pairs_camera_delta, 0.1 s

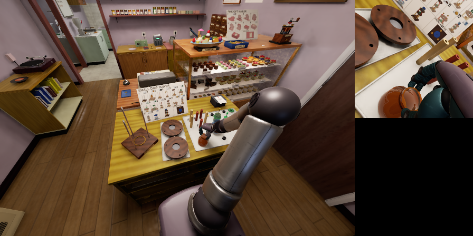R 192 127 845, 0 72 70, -54 -59 60, 37, tips 15 20 124, 24 71 125, 6 74 125, -10 40 63, -21 39 57. Base. Camera 774, 0 -72 -70

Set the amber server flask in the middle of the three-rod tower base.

position x=-2 y=-12 z=-12 rotation rx=-0.3 ry=+0.0 rz=+0.4 grip=-15 thumb thumb_x=+1 thumb_y=+19 thumb_z=-4 index index_x=-1 index_y=-10 index_z=-2 middle middle_x=+0 middle_y=-11 middle_z=-2 ring ring_x=+0 ring_y=+0 ring_z=-2 little little_x=+1 little_y=+1 little_z=-2
